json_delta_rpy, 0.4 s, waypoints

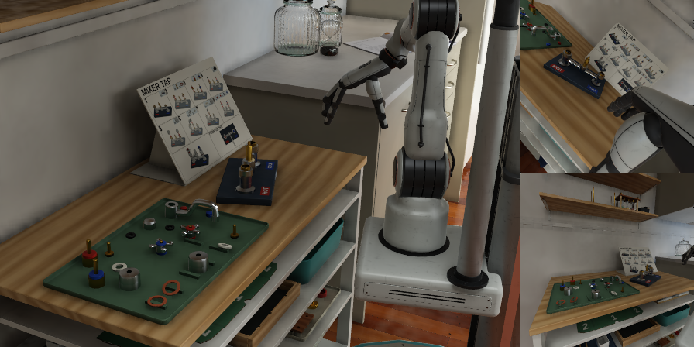R 250 -426 156, 0 0 -100, 100 0 0, 136, tips 21 -16 175, 30 148 177, 6 149 178, -18 150 173, -40 147 146. Base. Camera 106 1601 857, 19 -90 -40, -98 -21 1

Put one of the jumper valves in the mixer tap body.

{"arm": {"position": {"x": 0.0, "y": -0.1, "z": -61.4}, "thumb": {"thumb_x": -0.1, "thumb_y": 0.0, "thumb_z": 0.0}}}
